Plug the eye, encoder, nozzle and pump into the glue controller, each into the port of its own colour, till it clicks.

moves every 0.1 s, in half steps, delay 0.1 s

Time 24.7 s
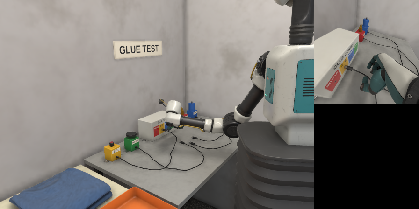C514 R524617571469590529569500573016t517525606i517569608m506544574r490540566l479539559e597592505

R560526432502506501500
R545540451
R528542468500502500500
R516530482500502500500
R507516490
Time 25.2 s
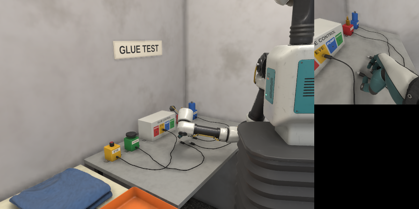C514 R535625558469590531571500570016t517525606i517569608m506544574r490540566l479539560e607597496

hold
hold
hold
R499508509498506499500
R493520517495512497500
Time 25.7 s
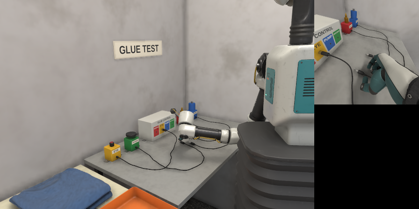C514 R536627558470590531572500569016t517525606i517569608m506544574r490540566l479539560e607597496

R489532522495518494500
R489540519495518494500
R493538510495512497500
R498528499
R501512496
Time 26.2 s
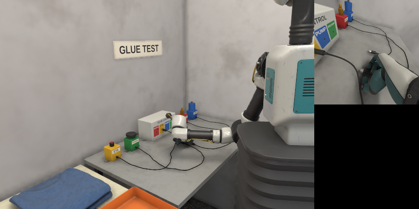C514 R533637562477593530580500560016t517525606i517569608m506544574r490540566l479539560e598595498

R502502497
hold
hold
hold
Rt501505500i501495500
hold
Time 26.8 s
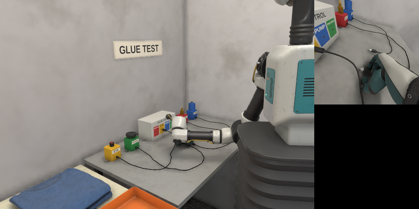C514 R533637562477593530580500561015t517526606i517568608m506544574r490540566l479539560e598595498

Ri500495500
Ri500495500
Ri500495500
Rt500501500i501495500
Rt500503500i501495500
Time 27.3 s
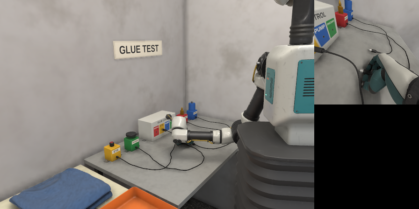C514 R533637562477593530580500561006t518531606i518560608m506544574r490540566l479539560e598595498

Rt500504500i501495500
Rt500501499i500499499
Rt500504498i500496497m500500498r500501498l500500498
Rt500507496i501493495m500500497r500500497
Rt500504498i501496498m500500497r500500497l501500497
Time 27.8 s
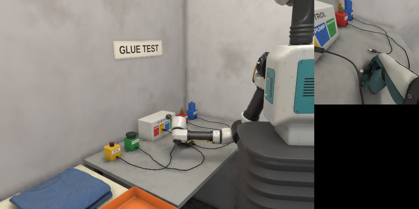C514 R533637562477593530580500561003t518533606i518558607m507544573r490540565l479539558e598595498

R502494497t500502499i500497499m500500497r500500497
R503478500m500500497r500500497l501501498
R502456504t500501499m500500497r500500497l500500498
R501428513500496500500m500500497r500500497l500500498
R498410523501492498500
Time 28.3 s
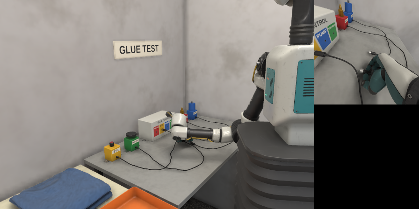C514 R533629563477593530579500561003t518533606i518558608m507544568r490540560l479540555e599594500

R491422550501490498500i501496498m500500497r500501498l500501498
R485448580500488500500
R489474602498488499500
R500488610498488499500t500502499m500501498r499501498l500501498
R512494614500486500500t500503498i501495497
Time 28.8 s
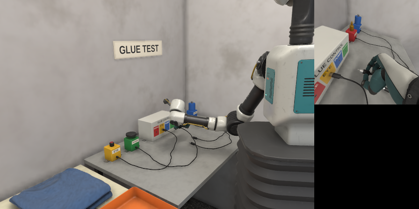C514 R530618584475593526572500569003t518533606i519558608m507544565r490541558l479541553e597587517

R520498607500486500500t500504498i501494497m500501498
R515512589500490500500t500505497i501493496r500501499
R507526566502494501500t500505497
R498534538503496500500t500506497i501492496r500502499
R494530515
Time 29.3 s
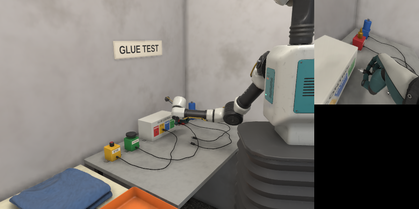C514 R532623605473593524567500575003t518534606i518558607m507545563r490542556l478541551e596580526

R496518499t500508497i502490496
Rt500505498i501493497
Rt500503499i501495498
hold
hold
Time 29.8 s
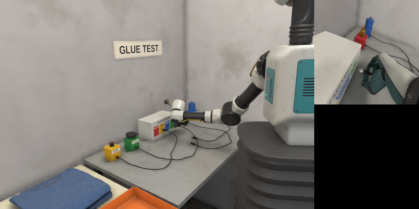C514 R531625606473593525566499575003t518533607i518558608m507545563r490543556l478541551e594580525

R498496503499504502500m500500501
R494496508499506502500
R493496507
R493496503
R493496503
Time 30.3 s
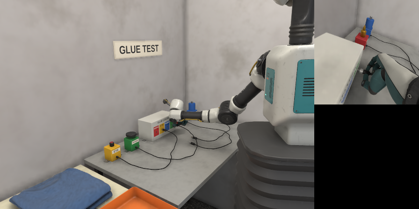C514 R529626607474593525568500573003t518533607i519558608m507545564r490543556l478541551e589578525

R492494504
hold
Rr500500501
Rt501505497i501494497
Rt501506497i501493497m500500499r499500500
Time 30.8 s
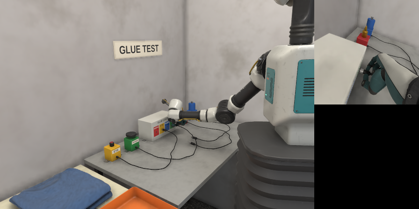C514 R528626608474593525568500573003t517533607i518558608m507545564r490543557l478541551e587577525

Rt501507496i501492496r500500499
R500494500t502512494i503488493m500499500r500499500
R497494500t503518489i504482488m500500501
R493494503t503519489
R492494501i499480486m500501500r500501499
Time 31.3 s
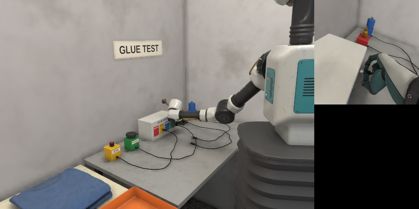C514 R527626609474593525568500573001t516535605i520557608m507545564r490542557l478541551e586577524

R493492503m500500499
R493492503i504481488
hold
hold
hold
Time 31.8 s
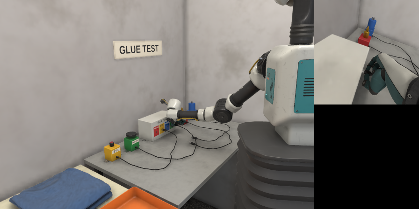C514 R526626610474593525568500573001t515535605i518557608m507545563r490543556l478541551e584576524

R500492497
R502492497
R505494496
R507494493
hold
hold
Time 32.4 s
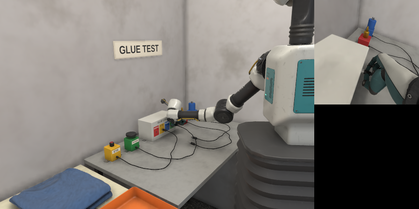C514 R527625609473593525568500573001t517535606i518557608m507545563r490543556l478541551e585576525

Rt504515492i503485490
Rt504511495i502489493m500501499r500501499l500501499
R505494496t504508497i502491495
Rr500500499
Rt503509496
R507494497
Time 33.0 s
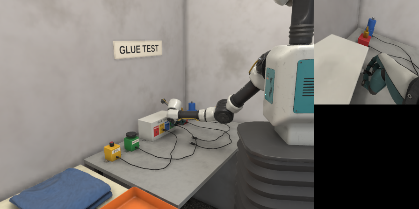C514 R527625609474593525568500573003t518534606i519557608m507546562r490544555l478542550e585577525

R507492497
hold
R507494497t503510495i501489493m500499501r500500501l500500501
Rt503512494i501488492
Rt503514492i502486491
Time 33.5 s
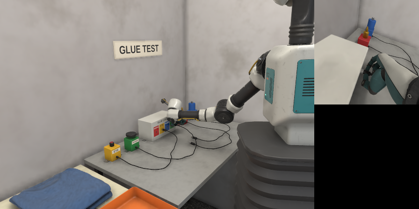C514 R527625609473593525568500573002t518534606i518557608m507545562r490543556l478542550e586577525

Rt502508496i501492495
R502492497502500501500t499501500i495498499m500501499r500500499l500500499
Rt500498500i497501500
Rt500496500i498504499
Rt500491499i498511499m500499502r500499502l500500501
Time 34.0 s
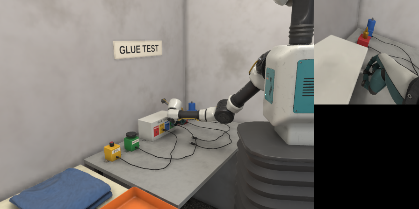C514 R527625609474593525568500573005t517532607i519558609m507546562r490543555l477542550e586577525

Rt500490500i498512498m500498507r500499504l501498505
Rt500495500i499507500m500498508r500498507l501498504
Rt499500500m500499508r500499504l501499504
R505488493t500502500m500500506l501498503
R506472487r500500502l501498503
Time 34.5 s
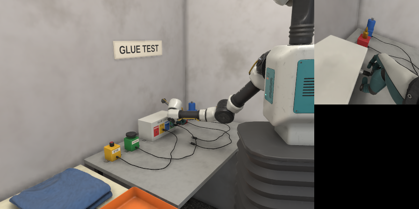C514 R527625609474593525568500573017t517524607i517569608m507543571r490541561l478540555e586577525

R516460470l500499504
R526462440500502500500
R534474411500506500500r500500502l500500502
R536486393502508501500
R538494387502510501500
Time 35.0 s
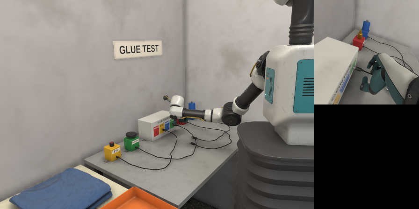C514 R532618596474593526570499571016t517525607i517569608m507544574r490541564l478539559e599584522

R538500387502510501500r500499501
R537500386500510500500
R537504386500510500500r500499501
R534514397499510502500
R527532416500508503500
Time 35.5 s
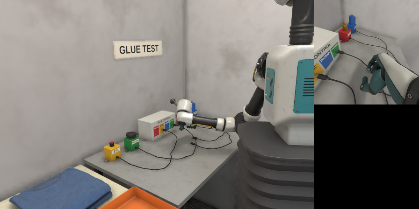C514 R541618568476592530576499565016t517525607i517569608m507544574r490540565l478539559e609593507

R519542442502506501500
R513540465500506500500
R507528480
hold
hold
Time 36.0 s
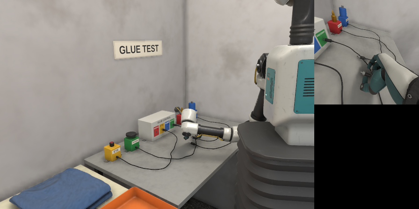C514 R545627557476592531579500561016t517525607i517569608m507544574r490540566l479539559e611597498

hold
hold
hold
R498498499
hold
hold
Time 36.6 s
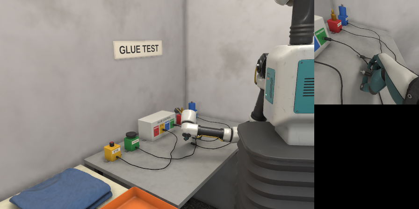C514 R544627557476592531579500561016t517525607i517569608m507544574r490540566l479539559e611597498

hold
R507516510
R511532520
R512540518
R507534507
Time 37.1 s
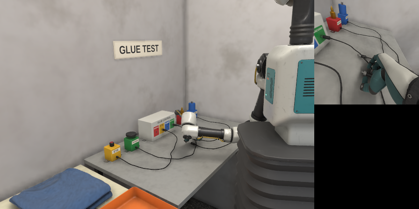C514 R545632560476592531579500561016t517525607i517569608m507544574r490540566l479539559e612597500

R508524496
R509514487
R514508483
R518506481
hold
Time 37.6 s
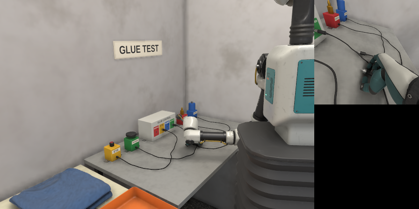C514 R548637558476592531579500562016t517525607i517569608m507544574r490540566l479539559e615597497

R507500493
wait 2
Rt499500500
Rt500505500i500495500
hold
Ri500495500
